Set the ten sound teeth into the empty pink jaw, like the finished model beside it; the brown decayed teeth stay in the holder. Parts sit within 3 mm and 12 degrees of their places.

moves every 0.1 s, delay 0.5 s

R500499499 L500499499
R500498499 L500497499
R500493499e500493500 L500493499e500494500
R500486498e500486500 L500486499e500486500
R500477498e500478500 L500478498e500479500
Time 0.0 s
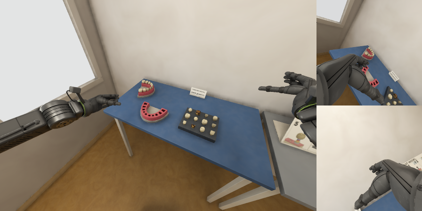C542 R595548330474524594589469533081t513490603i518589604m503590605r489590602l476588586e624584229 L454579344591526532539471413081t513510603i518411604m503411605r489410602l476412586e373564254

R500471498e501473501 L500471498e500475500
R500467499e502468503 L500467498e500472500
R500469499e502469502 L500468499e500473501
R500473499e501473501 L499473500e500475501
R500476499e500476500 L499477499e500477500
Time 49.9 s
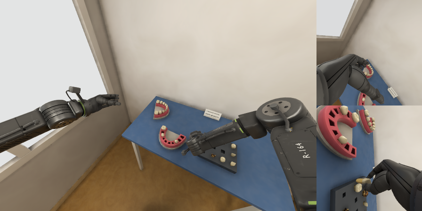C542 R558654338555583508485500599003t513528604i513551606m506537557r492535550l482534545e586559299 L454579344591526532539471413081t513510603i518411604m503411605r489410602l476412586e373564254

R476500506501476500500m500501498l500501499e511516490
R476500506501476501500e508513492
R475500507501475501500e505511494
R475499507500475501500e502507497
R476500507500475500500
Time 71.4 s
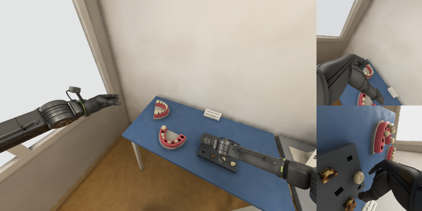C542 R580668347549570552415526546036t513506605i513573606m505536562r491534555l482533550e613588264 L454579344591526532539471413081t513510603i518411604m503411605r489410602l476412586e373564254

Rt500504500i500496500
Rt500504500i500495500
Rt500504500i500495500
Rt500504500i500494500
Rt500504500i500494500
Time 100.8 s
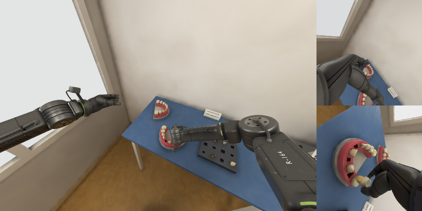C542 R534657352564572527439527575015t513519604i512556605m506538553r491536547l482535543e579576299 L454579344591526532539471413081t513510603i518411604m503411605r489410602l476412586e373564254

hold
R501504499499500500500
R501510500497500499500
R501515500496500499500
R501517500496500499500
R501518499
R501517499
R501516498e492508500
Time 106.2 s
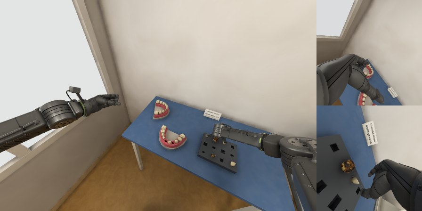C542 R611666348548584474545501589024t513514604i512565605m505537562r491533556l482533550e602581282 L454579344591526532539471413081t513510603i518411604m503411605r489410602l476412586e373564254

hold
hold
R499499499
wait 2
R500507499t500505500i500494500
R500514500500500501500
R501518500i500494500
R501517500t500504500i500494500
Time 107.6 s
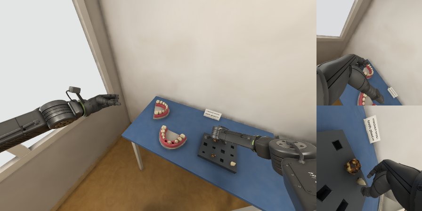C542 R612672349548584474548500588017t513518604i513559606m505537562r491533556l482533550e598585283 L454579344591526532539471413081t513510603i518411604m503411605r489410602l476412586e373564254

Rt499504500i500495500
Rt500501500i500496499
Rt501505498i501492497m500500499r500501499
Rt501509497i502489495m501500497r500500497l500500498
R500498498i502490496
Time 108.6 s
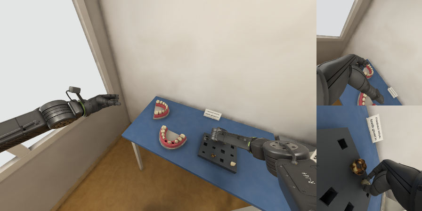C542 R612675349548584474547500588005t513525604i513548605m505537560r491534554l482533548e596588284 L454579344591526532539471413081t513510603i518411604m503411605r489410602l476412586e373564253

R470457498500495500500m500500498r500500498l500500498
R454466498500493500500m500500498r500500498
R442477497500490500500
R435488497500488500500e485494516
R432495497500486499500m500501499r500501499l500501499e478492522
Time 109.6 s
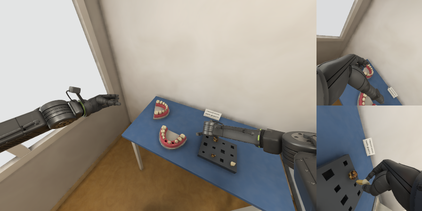C542 R590655348551584482535499594005t513525604i514548605m505537554r492533549l482533544e602577284 L454579344591526532539471413081t513510603i518411604m503411605r489410602l476412586e373564254

R433499496500485500500e461502518
R433500496500485500500e459503516
R434500496500486501500t501508498r500501499e458504514
R439502496500487501500e460506511
R447503497500490501500e463507508
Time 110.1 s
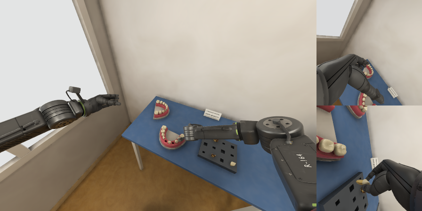C542 R561654347554584493513500599005t513525604i514548605m505538553r492534548l482535543e589573295 L454579344591526532539471413081t513510603i518411604m503411605r489410602l476412586e373563254

R460505497500492500500
R472506498
R485505498
R494503499501499501500
hold
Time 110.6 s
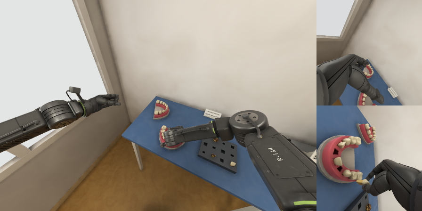C542 R533655346555583504492500600005t513525604i514548605m505538553r492536547l482535542e572574302 L454579344591526532539471413081t513510603i518411604m503411605r489410602l476412586e373564253

hold
hold
hold
hold
R502499498
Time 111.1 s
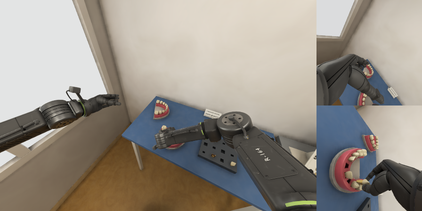C542 R523657346555583508487500599005t513525604i514548605m505538553r492536547l482535542e563577303 L454579344591526532539471413081t513510603i518411604m503411605r489410602l476412586e373564254

R503499498
hold
R502499499
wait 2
R501505500499500500500
R501510500498500499500
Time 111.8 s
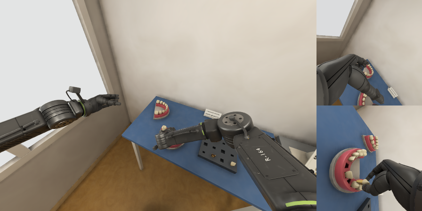C542 R523657346554584508486499599005t513525604i514548605m505538553r492536547l482535542e563577303 L454579344591526532539471413081t513510603i518411604m503411605r489410602l476412586e373564254

R501515500498501499500
R501517501498501499500
R501518500
R501518499
R502516498
R501514499e492508498
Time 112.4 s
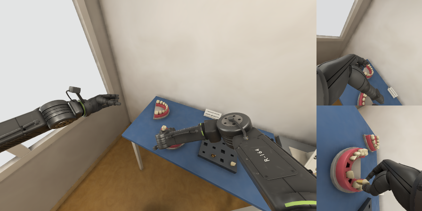C542 R523659347555583507487501599005t513525604i514548605m505538553r492536547l482535542e563578303 L454579344591526532539471413081t513510603i518411604m503411605r489410602l476412586e373564254

R501512499
R501509499t502509497i501491497
R501506499
R501504499
hold
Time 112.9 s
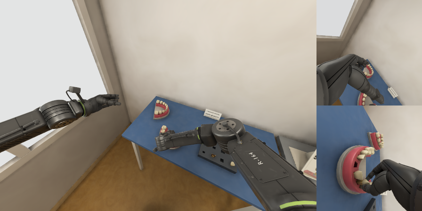C542 R524667347555583505487502599005t513525604i514548605m505538553r492536547l482535542e560583301 L454579344591526532539471413081t513510603i518411604m503411605r489410602l476412586e373564254

hold
hold
R501498499t500507498i501492497
R501496499t500503499i500496499
Rt500499500i500501500
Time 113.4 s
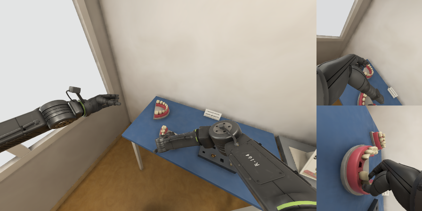C542 R524670347555583505487502599005t514526604i513548605m505538553r492536547l482535542e558585301 L454579344591526532539471413081t513510603i518411604m503411605r489410602l476412586e373564254

hold
Rt500499500i500502500
Rt500498500i500502500
Rt500496500i499504500
Rt500494501i500509500m500499504r500500503l500499503
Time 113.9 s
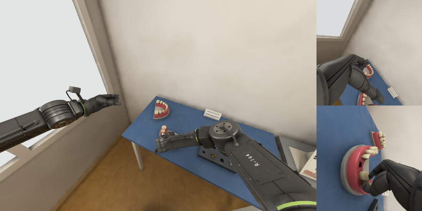C542 R524670347555583505487502599006t514525604i513549606m505538553r492536547l482535542e559585300 L454579344591526532539471413081t513510603i518411604m503411605r489410602l476412586e373564254

R501495499t500496501i500506500m500500504r500499503l500499502
R501486499t499492501i500509500m500500504r500498506l501498505
R505478497t499493500i499508500m500500505r500500504l500499502
R515473493500501500500t500496500i500506500r500500502l501498503
R529476488500503499500t500499500m500499504r500500502l501499502e529479502
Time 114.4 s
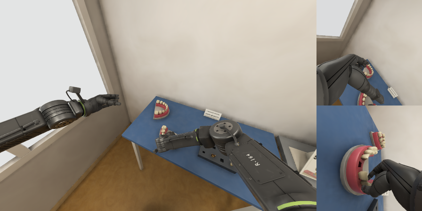C542 R524670347555583505487502599012t514522604i513553606m505538553r492536547l482535542e559585301 L454579344591526532539471413081t513510603i518411604m503411605r489410602l476412586e373564254

R543482483500506499500r500499503e534479500
R553490480500508499500r500500502l500500501e533476499
R559496478500511499500l500500501e532476497
R561499477500512498500e529476496
R562500477500514498500e526480495
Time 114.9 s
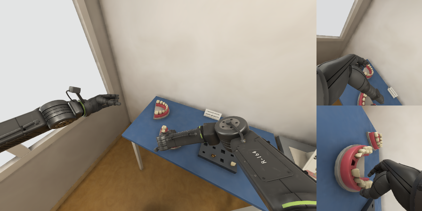C542 R526663346555583505488502599025t513513605i513565606m506538561r492534553l482532547e563581301 L454579344591526532539471413081t513510603i518411604m503411605r489410602l476412586e373564254

R562500476500514498500l500501501e526483493
R562500477500515498500e528487490
R562500477500515498500e530490487
R562500477500515498500e534492483
R562500476500514498500e534493481
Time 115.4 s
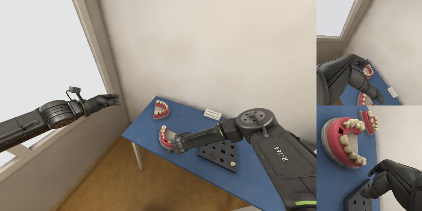C542 R549659337557582498501502600025t513513605i513565606m506537562r492534555l482532549e576571301 L454579344591526532539471413081t513510603i518411604m503411605r489410602l476412586e373564254

R562500476500514498500e535494478
R561500477500514497500e533495477
R561502477500514497500e530496477
R557507479500512498500e527503476
R551513481500511498500e526512473
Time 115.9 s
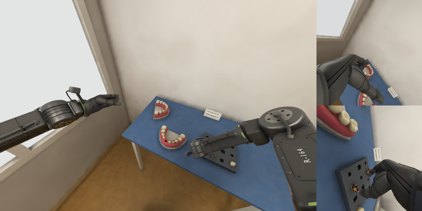C542 R575659328557581486522501598025t513513605i513565606m506537562r492534555l482533550e590565296 L454579344591526532539471413081t513510603i518411604m503411605r489410602l476412586e373563254

R540517484499508499500e521519475
R528520489500506499500e514523480
R516517493e507520487
hold
hold
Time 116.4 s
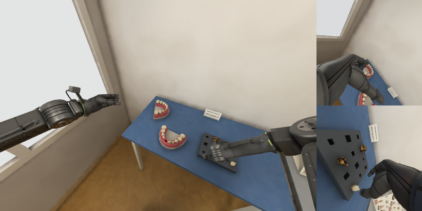C542 R600661318555580475540500591025t513513605i513565606m506537562r492534555l482533550e604563286 L454579344591526532539471413081t513510603i518411604m503411605r489410602l476412586e373564254

R500500499500500500500
R500500499
R500500499
R500503499t500506500i500494500
R499510499
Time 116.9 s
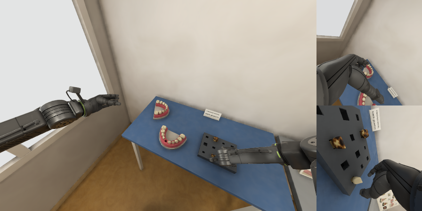C542 R609668314554579471547500588025t513513605i513565606m506537562r492534555l482533550e610571278 L454579344591526532539471413081t513510603i518411604m503411605r489410602l476412586e373564254

R499515499t500506500i500494500
R499518499500501500500t500505500i500493500
R499516498t500505500i500494500e495515500
R500512498t500505500i500493500e498514497
R500507499t499505500i500493500e500510496
Rt500506500i501493500
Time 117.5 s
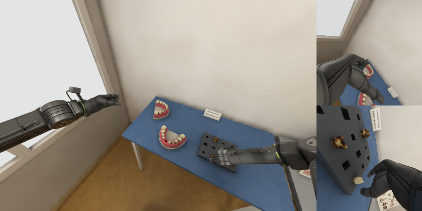C542 R609669314554579471547500588019t513517605i513561606m506537562r492534555l482533550e609572279 L454579344591526532539471413081t513510603i518411604m503411605r489410602l476412586e373564254

R500501499t500506500i501494500
Rt501504498i501495498
Rt501508497i501490496m500500498r500500499l500500499
Rt502510496i502488495m500500497r500500497l500500498
hold
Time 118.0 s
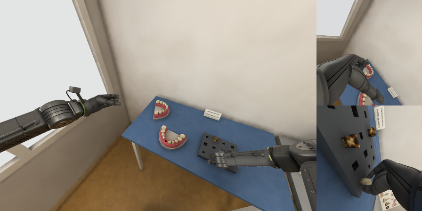C542 R609675314554579470548500588007t513524605i513552606m506537562r492534555l482533550e608578278 L454579344591526532539471413081t513510603i518411604m503411605r489410602l476412586e373564254

Rm500500497l501500498
R500497499r500500498l501500498
R500489499t501509498m500500497r499500498
R500481499500499500500
R500473499m500500497r500500498l500500498
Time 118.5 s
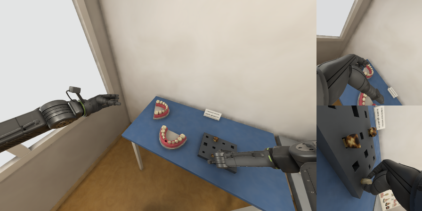C542 R609675314554579470548500588004t512527604i513549606m506537560r492534553l482533549e608578278 L454579344591526532539471413081t513510603i518411604m503411605r489410602l476412586e373564254

R498470499500495500500
R495471500500489500500
R490473501500483500500t501510497i501490497m500500498r500501498l500501498e514487485
R484475503500479500500e515491481
R479477505500477500500e514497479
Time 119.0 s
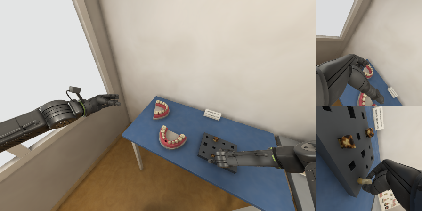C542 R609672314554579471547500588004t513526605i514549606m506537556r491534551l483533546e609576277 L454579344591526532539471413081t513510603i518411604m503411605r489410602l476412586e373564254

R475480506500476500500e512501480
R472485507500475500500m500501499r499501499l500501499e508503485
R470490508501475500500e504506490
R468494509501475500500e501505496
R467497509500476500500e500506498
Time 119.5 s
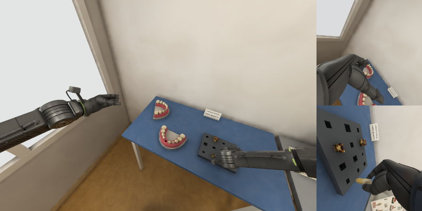C542 R605660316559579482528501596004t513526605i513549606m506537553r492535548l482534544e615570272 L454579344591526532539471413081t513510603i518411604m503411605r489410602l476412586e373564254

R467499509500476500500e499507499
R467500509500475500500
R468500509500475500500
R468500509500475500500
R468500509500475501500
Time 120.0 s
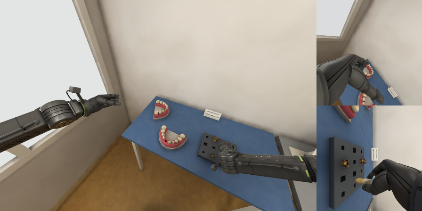C542 R593655320562579505492500600005t513526605i513549606m506538552r491536547l482535543e619571266 L454579344591526532539471413081t513510603i518411604m503411605r489410602l476412586e373564254

R469500509500475501500
R469499509500475501500
R469499509501476500500
R468499509501476500500e496502506
R468500509500476500500
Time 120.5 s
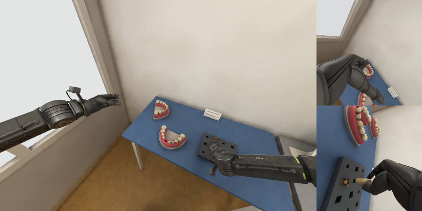C542 R578655325556578526457501590005t513526605i513549606m506538552r491536547l482535543e618572266 L454579344591526532539471413081t513510603i518411604m503411605r489410602l476412586e373564254

R469500510500475501500
R469499510500475501500
R469499510500475501500
R469499510500475500500
R469499510500475500500
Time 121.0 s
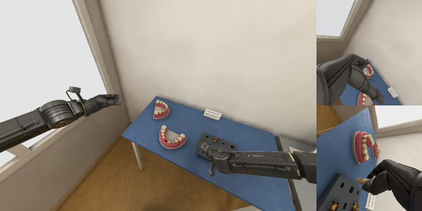C542 R564655330543578545428501569005t513526605i513549606m506538552r491536547l482535543e616573269 L454579344591526532539471413081t513510603i518411604m503411605r489410602l476412586e373564254

R469499510500475500500
R470499510500476500500
R470499511500476501500
R470500510500476501500
R469499511500475500500
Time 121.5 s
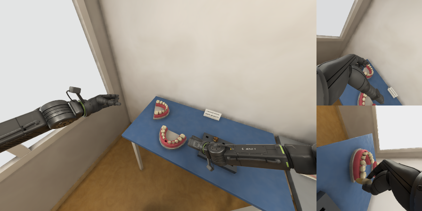C542 R550655335524579557407501538005t513526605i513549606m506538552r491536547l482535543e613572274 L454579344591526532539471413081t513510603i518411604m503411605r489410602l476412586e373564254

R469499511500475500500
R469499511500475500500
R470500511500476500500
R472501510500476500500e476512515
R474501510500476500500e475514514
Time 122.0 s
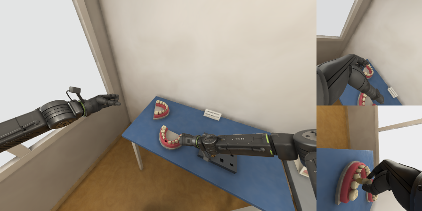C542 R536655340502579562400501502005t513526605i513549606m506538552r491536547l482535543e606571282 L454579344591526532539471413081t513510603i518411604m503411605r489410602l476412586e373564254

R478502508500476500500e475515512
R481502508500476501500e473513512
R484503506500476501500
R487503505500478501500
R491504503500483500500
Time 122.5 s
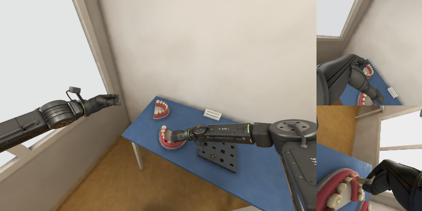C542 R522655345480579558406501466005t513526605i513549606m506538552r491536547l482535543e596572291 L454579344591526532539471413081t513510603i518411604m503411605r489410602l476412586e373564254

R495503502500489500500
hold
R500500499500498500500
hold
hold
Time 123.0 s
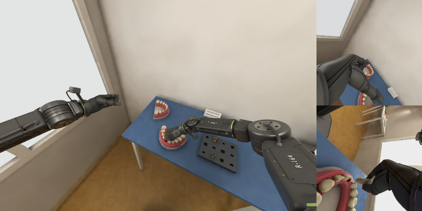C542 R514657348460579548423500436005t513526605i513549606m506538552r491536547l482535543e585578296 L454579344591526532539471413081t513510603i518411604m503411605r489410602l476412586e373564253

hold
R501504499501499499500
R501510500502499499500
R501515500503499498500
R500517500503499499500
R501518499502499499500
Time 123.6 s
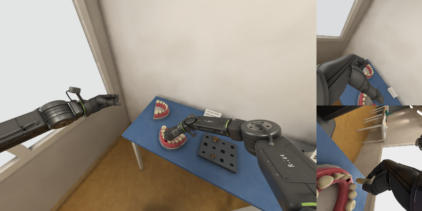C542 R513657349457579544428500430005t513526605i513549606m506538552r491536547l482535543e581579297 L454579344591526532539471413081t513510603i518411604m503411605r489410602l476412586e373564253

R501517498
R501516498
R501514499
R501511499
R500509499
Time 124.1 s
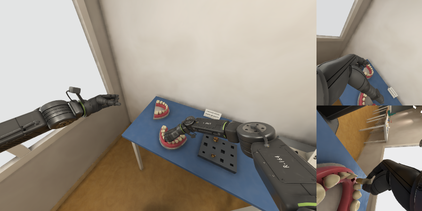C542 R513663349458578546429503429005t513526605i513549606m506538552r491536547l482535543e579582297 L454579344591526532539471413081t513510603i518411604m503411605r489410602l476412586e373564253

R501506499
R501504499
hold
R501500499
hold
